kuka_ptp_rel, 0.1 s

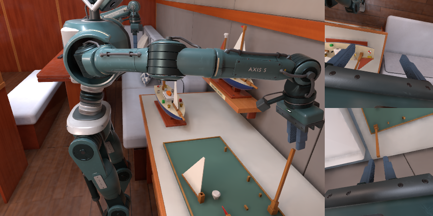R joints 108 49 -118 48 110 -72 -8, 612 -485 285, 26 2 -97, -7 100 0, 22. L joints 89 123 -59 130 -69 111 -168, 174 458 360, 1 -1 -100, 0 100 -1, 110. Torso joints 484. Base. Camera 197 -957 629, 9 89 -44, 100 -9 2

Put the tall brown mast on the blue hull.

R: PTP_REL {A1 -0.35, A2 0.00, A3 0.21, A4 -0.16, A5 0.12, A6 0.10, A7 -0.89}
